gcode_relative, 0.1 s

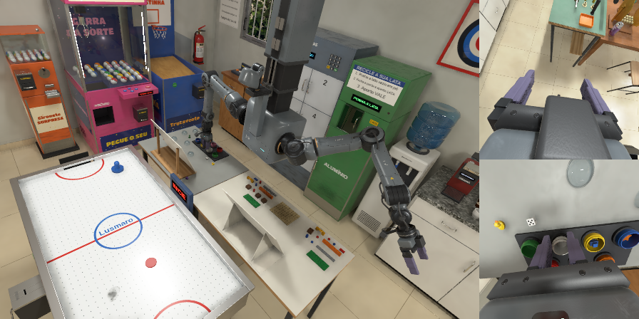R 37 -609 76, 0 0 -100, 17 -99 0, 31. L -50 892 453, -10 70 -71, 99 14 0, 94. Base. Camera 968 933 1322, -52 -61 -60, -82 56 13

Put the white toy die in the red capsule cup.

T1 G91 G1 X6.1 Y18.7 Z-6.2 A0.0 B0.0 C0.8 S31.4
